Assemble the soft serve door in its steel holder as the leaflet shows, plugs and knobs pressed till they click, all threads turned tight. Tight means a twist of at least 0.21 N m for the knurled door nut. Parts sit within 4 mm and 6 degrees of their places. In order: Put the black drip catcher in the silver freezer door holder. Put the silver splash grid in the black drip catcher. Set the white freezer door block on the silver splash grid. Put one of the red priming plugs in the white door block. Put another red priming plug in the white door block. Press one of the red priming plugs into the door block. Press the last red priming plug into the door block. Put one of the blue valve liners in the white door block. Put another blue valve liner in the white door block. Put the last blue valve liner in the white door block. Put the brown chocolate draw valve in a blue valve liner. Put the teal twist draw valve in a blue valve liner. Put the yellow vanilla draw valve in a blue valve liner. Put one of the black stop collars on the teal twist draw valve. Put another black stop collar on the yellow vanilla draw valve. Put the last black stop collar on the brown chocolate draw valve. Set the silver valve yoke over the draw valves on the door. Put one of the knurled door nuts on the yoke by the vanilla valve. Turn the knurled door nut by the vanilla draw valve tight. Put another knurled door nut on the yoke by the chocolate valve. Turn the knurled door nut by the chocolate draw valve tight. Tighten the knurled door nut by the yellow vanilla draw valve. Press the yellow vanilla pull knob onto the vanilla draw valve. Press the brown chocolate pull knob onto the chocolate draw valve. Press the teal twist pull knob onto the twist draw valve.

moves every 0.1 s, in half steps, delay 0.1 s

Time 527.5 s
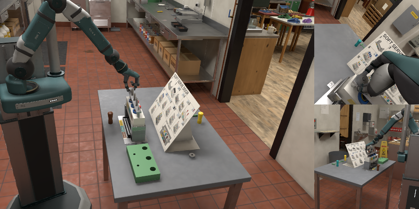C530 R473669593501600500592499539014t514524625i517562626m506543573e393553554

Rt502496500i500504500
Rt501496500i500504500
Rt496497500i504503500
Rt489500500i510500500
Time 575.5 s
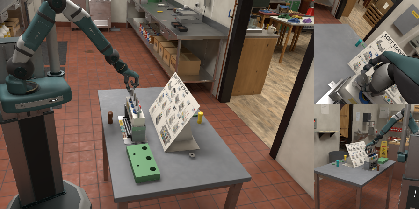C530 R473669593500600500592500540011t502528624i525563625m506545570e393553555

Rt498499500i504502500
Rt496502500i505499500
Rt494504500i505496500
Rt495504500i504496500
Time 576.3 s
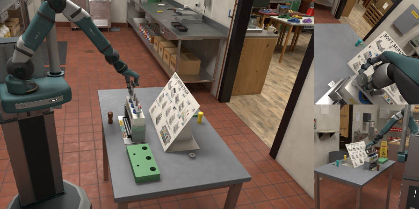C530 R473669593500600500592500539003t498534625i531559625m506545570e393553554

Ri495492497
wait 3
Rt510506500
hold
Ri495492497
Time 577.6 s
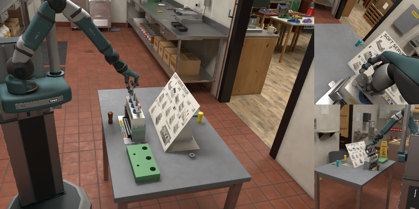C530 R473669593500600500592500539009t498529624i530562625m506545570e393553555

Rt498501500i502499500
Rt498502500i502498500
Rt500503500i500497499
Rt505507501i496494499
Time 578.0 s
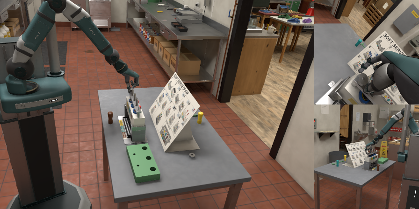C530 R473669593500600500592500539008t495530624i533561625m506545570e393553554

Rt509510500i493490498
Rt510511499i493489497
Rt511506500i495491497
Ri495492497
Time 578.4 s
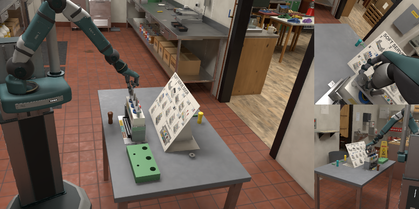C530 R473669593500600500592500539002t499535624i530559625m506545570e393553554

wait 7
Rt506507500i497493498
Rt500501500i501499499
Rt497497500i504503500
Rt500495501i503504500
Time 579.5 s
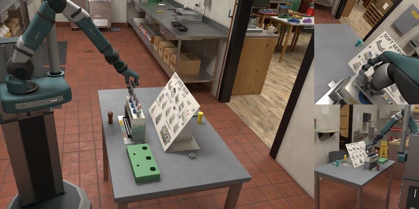C530 R473669593500600500592500539004t498533624i529559625m506545570e393553555

Rt505493500i496507500
Rt511492500i489508500
Rt515493500i486506500
Rt499501500i501499500
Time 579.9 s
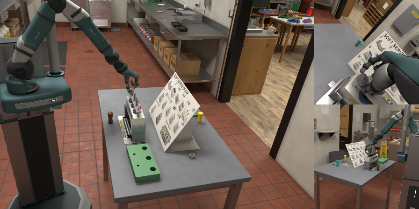C530 R473669593500600500592500539014t502527625i526567625m506545570e393553554

Rt502500500i499501500m500499502
Rt507499499i496502500m500499505
hold
Rt506498499m500500502
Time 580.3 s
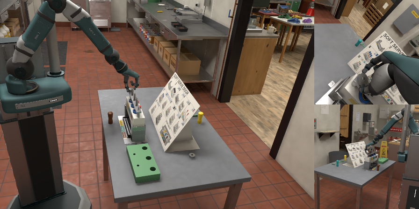C530 R473669593500600500592500539018t509524625i520569625m506544572e393553554

Rt502506500i498497500
Rt500505500i498496500
Rt500501500i499496500
Rt500499500i500495500
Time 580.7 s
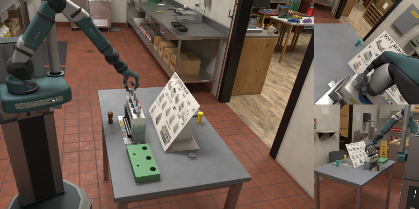C530 R473669593500600500592500539016t515525625i516568625m506544574e393553554

Ri500495500
Rt500501500i500499500
Rt500506499i500497499
Rt501510498i501493498m500500497
Rt501512497i501490497
Rm500500497
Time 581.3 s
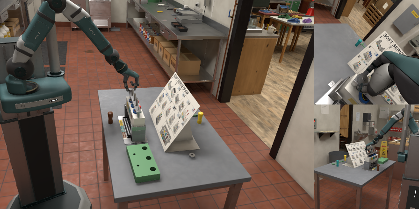C530 R473669593500600500592500539015t515525624i515565626m506544573e393553554

Ri501489497m500500497
Rm500500497
Rt501511498m500500497
hold
Rm500500497
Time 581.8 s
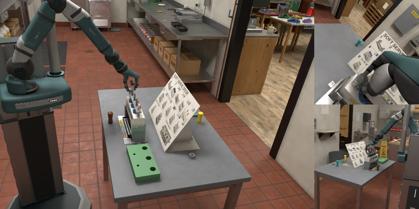C530 R473669593500600500592500539014t515525624i515565625m506544568e393553554

hold
Ri502490497m500500497
hold
Rm500501498
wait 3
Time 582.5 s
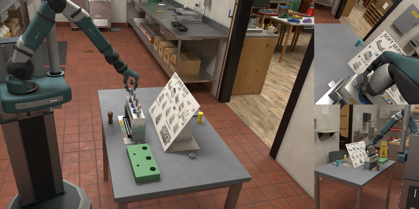C530 R473669593500600500592500539015t515525624i516565625m506545563e393553554

hold
Rt501506498i501494498m500500501
Rt500496500i500504500m500500502
Rt498495500i501505500m500500503
Rt493497500i507503500m500500503
Rt487502500i513498500
Rt485507500i515493500m500500502
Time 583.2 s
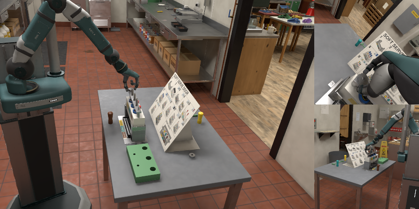C530 R473669593500600500592500539021t511521624i520569625m506545567e393553554

Rt489509500i510492500
Rt497510500i502491499m500500502
Rt505511500i495489498
Rt510512499i493488497
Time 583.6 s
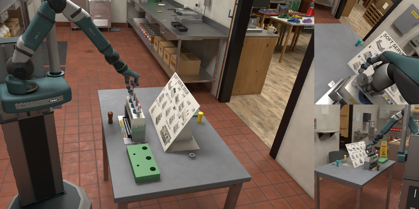C530 R473669593500600500592500539006t499531624i532559625m506545569e393553554

Rt511507500i494491498
Ri494492497
Rt511506499i493492496m500500501
Rt512506499i493492496
Rt514506498i493492496
